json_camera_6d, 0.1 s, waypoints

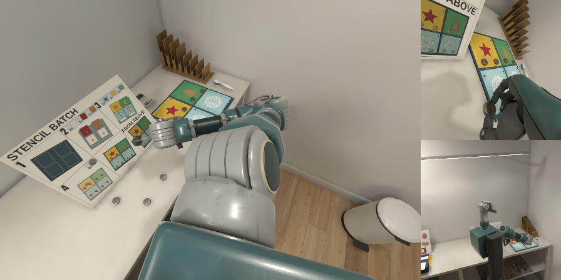R -120 -1 704, 20 51 84, -12 -84 54, 13, tips 17 27 106, 18 65 108, 7 45 64, -10 42 57, -22 41 52. Base. Head -77 57. Camera 673, 0 -55 -84
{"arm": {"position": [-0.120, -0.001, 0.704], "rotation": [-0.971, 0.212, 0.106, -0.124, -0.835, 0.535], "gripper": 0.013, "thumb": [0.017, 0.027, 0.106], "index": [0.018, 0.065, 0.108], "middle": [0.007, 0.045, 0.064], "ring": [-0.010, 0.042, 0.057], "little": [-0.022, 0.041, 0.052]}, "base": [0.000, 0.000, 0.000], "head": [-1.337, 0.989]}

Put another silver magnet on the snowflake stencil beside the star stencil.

{"arm": {"position": [-0.120, -0.001, 0.704], "rotation": [-0.972, 0.208, 0.110, -0.117, -0.833, 0.540], "gripper": 0.000, "thumb": [0.017, 0.029, 0.105], "index": [0.019, 0.060, 0.106], "middle": [0.007, 0.044, 0.065], "ring": [-0.010, 0.042, 0.058], "little": [-0.021, 0.041, 0.052]}, "base": [-0.004, -0.022, -0.008], "head": [-1.343, 0.982]}
